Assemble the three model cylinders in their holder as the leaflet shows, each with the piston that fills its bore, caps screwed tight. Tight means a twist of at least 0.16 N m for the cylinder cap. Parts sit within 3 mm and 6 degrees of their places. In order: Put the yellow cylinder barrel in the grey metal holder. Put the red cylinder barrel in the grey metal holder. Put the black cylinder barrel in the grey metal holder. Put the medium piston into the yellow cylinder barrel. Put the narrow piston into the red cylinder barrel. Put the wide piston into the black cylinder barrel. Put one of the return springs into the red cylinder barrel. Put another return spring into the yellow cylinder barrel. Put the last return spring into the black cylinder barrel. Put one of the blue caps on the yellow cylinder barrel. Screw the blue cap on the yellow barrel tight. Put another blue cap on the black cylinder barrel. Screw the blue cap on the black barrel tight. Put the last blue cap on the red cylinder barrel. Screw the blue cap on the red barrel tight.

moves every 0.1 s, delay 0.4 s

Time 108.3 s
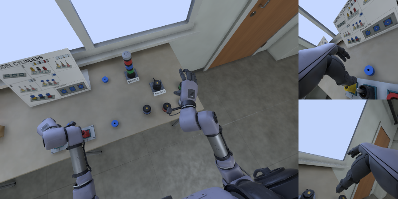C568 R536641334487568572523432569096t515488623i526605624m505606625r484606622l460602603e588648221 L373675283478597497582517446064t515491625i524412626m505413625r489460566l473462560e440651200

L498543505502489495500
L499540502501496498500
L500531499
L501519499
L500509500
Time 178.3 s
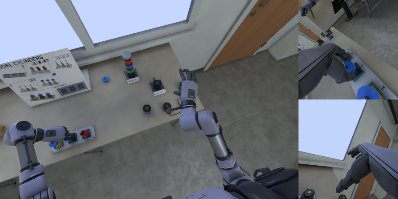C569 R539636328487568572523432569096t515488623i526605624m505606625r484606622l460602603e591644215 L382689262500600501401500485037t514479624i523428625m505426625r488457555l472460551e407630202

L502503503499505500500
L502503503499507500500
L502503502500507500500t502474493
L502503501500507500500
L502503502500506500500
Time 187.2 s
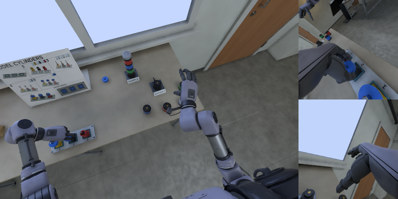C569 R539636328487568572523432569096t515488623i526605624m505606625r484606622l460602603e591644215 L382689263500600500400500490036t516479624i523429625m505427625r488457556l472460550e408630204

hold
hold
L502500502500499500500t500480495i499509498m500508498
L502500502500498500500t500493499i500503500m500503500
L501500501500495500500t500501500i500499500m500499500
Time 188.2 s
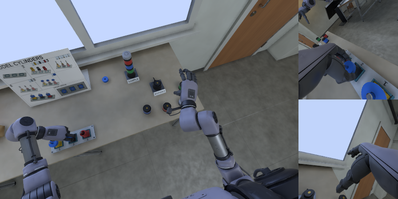C569 R539636328487568572523432569096t515488623i526605624m505606625r484606622l460602603e591644215 L382689263500600500400500496038t515480624i523428625m505426625r488457556l472460550e409630206

L501500500501445499500t501506500m500494500r500501505l500501504
L501500500501446500500t500505499m500497500r500501505l500501504
L501500500501447500500t500501500i500499500r500501505l500501505
L501500501502446500500r500501505l500501504
L501500501501446501500t500498500r500501504l500501504
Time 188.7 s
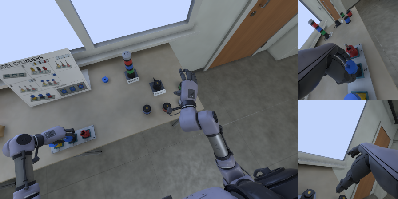C568 R536641334487568572523432569096t515488623i526605624m505606625r484606622l460602603e588648221 L379693270499600499428499430046t515484625i523424625m505423625r488457556l472460551e403634189

L501499501501446501500r500501503
L500500501500445501500
L499500501500446501500
L499500501500446501500
L500500500499446501500
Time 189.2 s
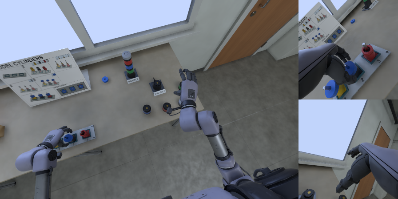C568 R542639330488568572524432569096t515488623i526605624m505606625r484606622l460602603e593647216 L385692267500600499514499401053t515488624i524420625m505420625r489459564l473462558e420638169

L500500500498445501500
L500500501498446501500
L499500501499446501500
L499499500499444501500
L500499500498445501500
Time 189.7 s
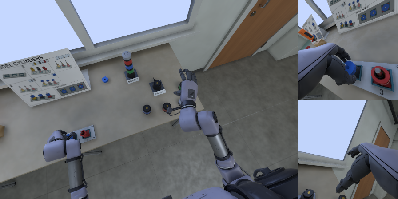C568 R536641334487568572523432569096t515488623i526605624m505606625r484606622l460602603e588648221 L379693270501600501590499457052t515486624i524420625m505420625r489460566l473462559e438651187

L500499500498449501500
L500499500498467501500
hold
hold
L500500499
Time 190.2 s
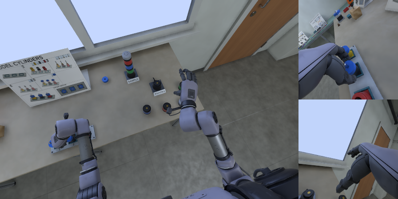C568 R536641334487568572523432569096t515488623i526605624m505606625r484606622l460602603e588648221 L379694270501600501587499550052t515486624i524420625m505420625r489460566l473462559e443650212

hold
hold
hold
Lt500499500i500502500m500501500
L499500500501501499500t500495500i500505500m500505500
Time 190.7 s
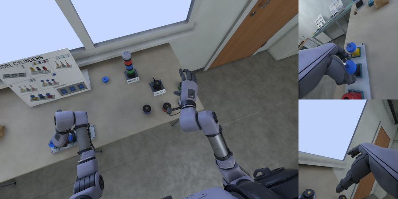C568 R542639330488568572524432569096t515488623i526605624m505606625r484606622l460602603e593647216 L385692267500600499569501572052t515486624i524420625m505420625r489460566l473462559e445646216

L499500500501502499500
L499500499500503500500i500505500m500505500
L500500500500505500500t500496500i500505500m500505500
L501501500500511500500i500505500
L501501500500527500500t499496500i499505500m500499500
L501501500500543500500t500496499i500502499m500502499
L501502500500552500500t501486497i500507498m500507498r500500498l500500498
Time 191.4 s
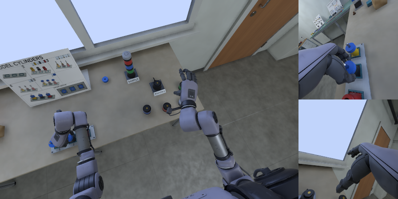C568 R536641334487568572523432569096t515488623i526605624m505606625r484606622l460602603e588648221 L379693270500600500571500571043t516482624i523424625m505424625r489460566l473462559e440648219

L501502500501553500500t502477494i499511497m500512496r500500497
L501502499501553500500t501476494i499512498m500512497l500500497
L500502499501551500500t501475494i499513498m500512497r500500497
L500501499501543500500r500500497l500500498
L500501499501533500500l500500498
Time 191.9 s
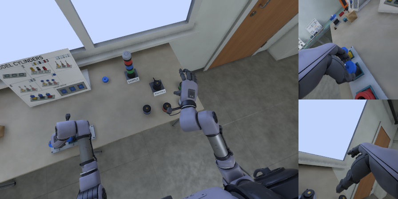C568 R536641334487568572523432569096t515488623i526605624m505606625r484606622l460602603e588648221 L379694270501600499597500523038t516480624i523428625m505426625r489460565l473462559e444652206

L500502500501527500500r500500497l500500498
L500502500500526500500
L500502499500526499500t502475493i499511497r500499497l500499498
L499502500500526499500
L499502500501525499500
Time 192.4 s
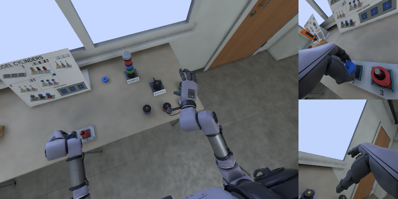C568 R536641334487568572523432569096t515488623i526605624m505606625r484606622l460602603e588648221 L379694270500600499584500446036t515480624i523429625m505428625r489460561l473462555e437650184

L499502500501526500500r500499499l500499498
L499501499500526500500
L499501500500526499500
L499502500500526499500r500499499l500499499
L499501500500526499500
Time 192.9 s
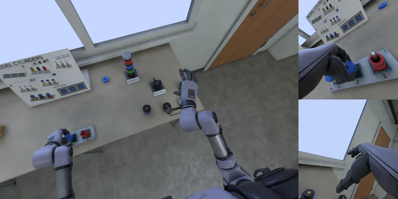C568 R542639330488568572524432569096t515488623i526605624m505606625r484606622l460602603e593647216 L385692267500600500550500413036t515480624i523430625m505428625r488459557l473461553e431644172

L499501500500526500500
L499502500500526499500
L499502500500525499500
L499501501500527499500
L499502501500532500500
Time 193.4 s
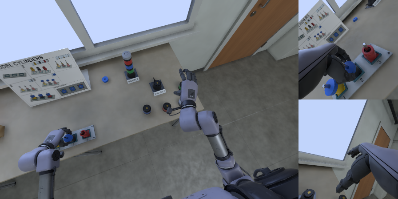C568 R542639330488568572524432569096t515488623i526605624m505606625r484606622l460602603e593647216 L385692267499600500506500400036t515480624i523430625m505428625r488457556l472460550e418637169

L499502501500537500500
L499502501500541499500
L499502501500541499500
L499502501500541499500
L499502501499540499500
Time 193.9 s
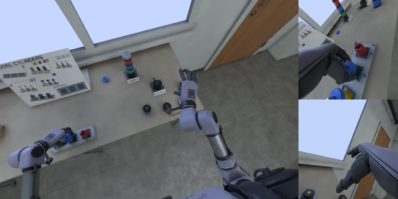C568 R542639330488568572524432569096t515488623i526605624m505606625r484606622l460602603e593647216 L385692267499600500458499409036t516480624i523429625m505428625r488457556l472460550e410632175

L499502502499540500500
L500502502499538500500
L501502501499525500500
L501502501499511500500
hold
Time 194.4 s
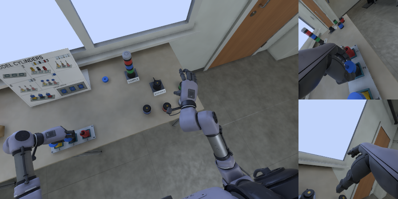C568 R542639330488568572524432569096t515488623i526605624m505606625r484606622l460602603e593647216 L385692266500600501409500460036t516479624i523429625m505428625r488457556l472460550e408633196

hold
hold
hold
L501501502500499500500t500481496i499509498m500509498
L501500502500497500500t500494499i500503499m500503499
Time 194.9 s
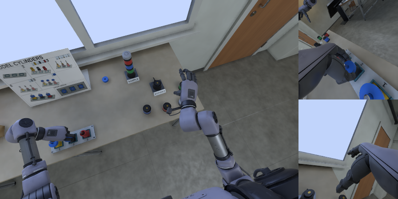C569 R539636328487568572523432569096t515488623i526605624m505606625r484606622l460602603e591644215 L382690263500600500400500494036t516479624i523428625m505428625r488457556l472460550e409630205

L501500502500494500500t500501500i500499500m500499500
L500500501500489500500
L500500500500473500500i500499500m500499500
L500500500500457500500t501500500i500499500m500499500
L501500499500449499500t500502500i500497500m500497500
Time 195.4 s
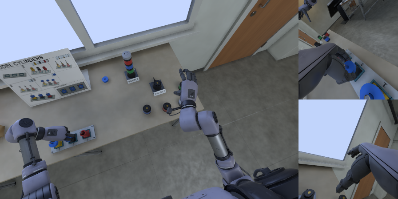C568 R536641334487568572523432569096t515488623i526605624m505606625r484606622l460602603e588648221 L379694270500600500400500493037t516480624i523429625m505428625r488457556l472460550e406634212

L501500500501447499500t500506500i501493500m500493500r500501503l500501503
L500499500501445500500t499506500i501493500m500494500r500502506l501502505
L501500500501447500500i500496500m500497500r500503507l501503506
L501500501501447500500t499501500r500501506l500502505
L501500501501446500500r500500504l500501504
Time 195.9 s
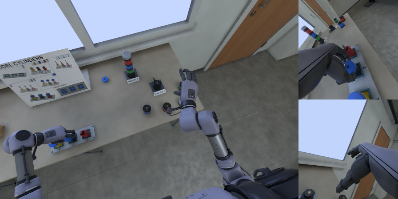C569 R539636328487568572523432569096t515488623i526605624m505606625r484606622l460602603e591644215 L382689263499600499418499443042t516482624i523425625m505425625r488457556l472460550e406630187

L501500501501446500500r500500503
L501500501501447501500t500499500l500500502
L500500501500446501500
L500500501500446501500
L499500501500445501500
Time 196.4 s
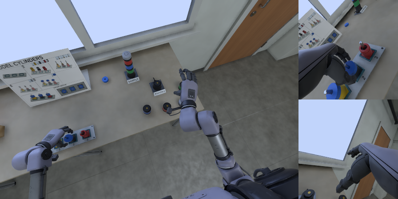C568 R536641334487568572523432569096t515488623i526605624m505606625r484606622l460602603e588648221 L379694270500600498500498400053t515488624i524420625m505420625r489460564l473463558e411637173

L500500501499446502500
L500500501499446501500
L500500501499447501500
L499500501499446501500
L499499501499446501500
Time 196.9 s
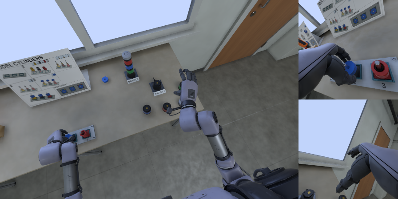C568 R536641334487568572523432569096t515488623i526605624m505606625r484606622l460602603e588648221 L379694270501600500581499442052t515487624i524420625m505420625r489460566l473463559e435650182

L500499501499446500500
L500499500498449500500
L500499500498468500500
hold
hold
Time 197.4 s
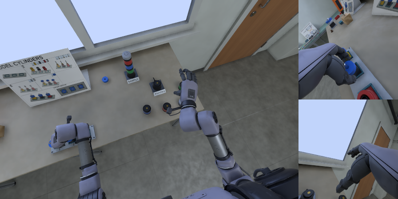C568 R536641334487568572523432569096t515488623i526605624m505606625r484606622l460602603e588648221 L379694270501600501595499532052t515487624i524420625m505420625r489460566l473463560e443651207

hold
hold
hold
hold
hold
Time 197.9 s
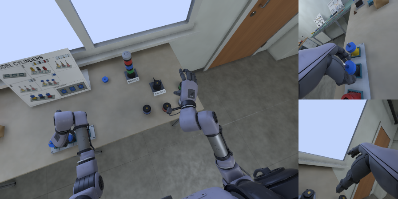C568 R536641334487568572523432569096t515488623i526605624m505606625r484606622l460602603e588648221 L379694270500600500569500572052t515487624i524420625m505420625r489460566l473463560e440648219

Lt500498500i500502500m500502500
Lt500495500i500505500m500505500
hold
Lt500495500i500505500m500505500
Lt500496500i500504500m500505500
L500501500500501500500i500504500m500499500
Lt500497500i500504500m500499500
L501501500500502500500t500496500i500502500m500503499
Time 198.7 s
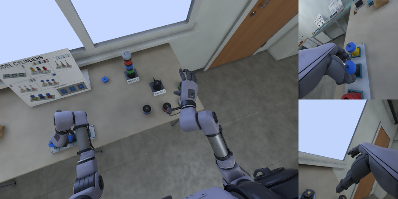C568 R536641334487568572523432569096t515488623i526605624m505606625r484606622l460602603e588648221 L379694270500600500569500572045t515483624i523423625m505424625r489460566l473463560e440648220

L501501500500506500500t501486498i500506499m500509498r500500498l500500498
L501502499500511500500t502478495i499511498m500513497r500500497
L501502500500523500500t501479495m500511497l500500497
L501502500500535500500t501478494i499512497m500511497r500500497
L501502499500542500500t501477493m500512496r500500497l500500498
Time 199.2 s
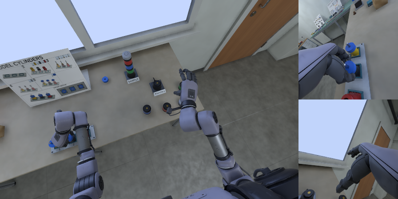C568 R536641334487568572523432569096t515488623i526605624m505606625r484606622l460602603e588648221 L379694270500600500570500571040t515480624i523426625m505425625r489460566l473463560e440648219

L501502499501542500500l500500498
L501502499501543500500t502477494r500500497l500500498
L501502499500542500500
L501502500500538500500m500511497r500499497l500499498
L500502500501533500500
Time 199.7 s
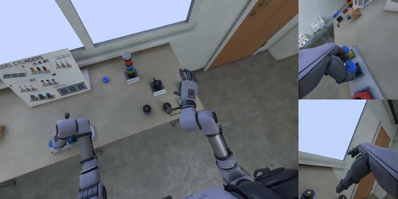C568 R536641334487568572523432569096t515488623i526605624m505606625r484606622l460602603e588648221 L379694270500600499595500533036t515479624i523428625m505427625r489460561l473463556e444651208

L500501500501530500500
L500501500501529500500r500499499l500499498
L500502500500529499500
L500502500500529499500
L500501500501529500500r500499499l500499499
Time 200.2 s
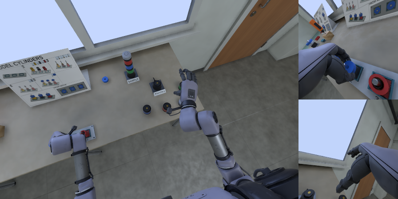C568 R536641334487568572523432569096t515488623i526605624m505606625r484606622l460602603e588648221 L379694270500600499594500465036t515479624i523428625m505427625r488459557l473462553e441652190

L500501500501528500500
L500502500500529499500
L499502500500530499500
L499501500501529499500
L500501500501529500500
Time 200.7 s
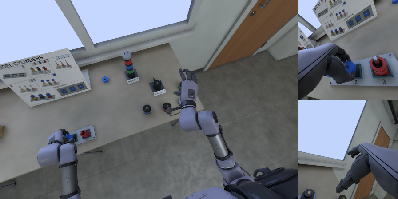C568 R536641334487568572523432569096t515488623i526605624m505606625r484606622l460602603e588648221 L379694270499600500564500423036t515479624i523429625m505427625r488458556l472461551e431647178

L500502501500529500500
L499502501500529499500
L499501501500529499500
L499501500501529499500
L500502501501529499500
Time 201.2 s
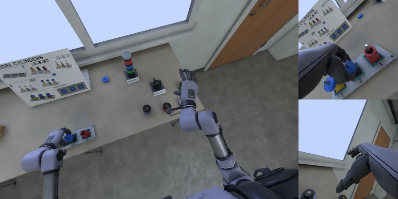C568 R542639330488568572524432569096t515488623i526605624m505606625r484606622l460602603e593647216 L385693267499600500517500401036t516479624i523429625m505428625r488457556l472460551e421638169

L499501501500529499500
L500501501500529500500
L500502501500530500500t500475493i499510498
L500502501500530499500
L500501501500529499500
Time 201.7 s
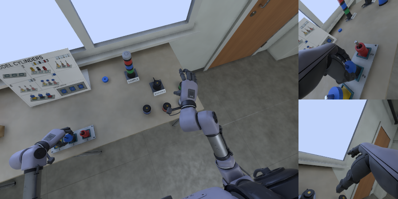C568 R542639330488568572524432569096t515488623i526605624m505606625r484606622l460602603e593647216 L385693267500600500466500406036t516480624i523429625m505428625r488457556l472460551e411633173

L500501501500529500500
L500502501500529500500
L500502502500529499500
L500501502499528499500t499476494
L501501502499522500500
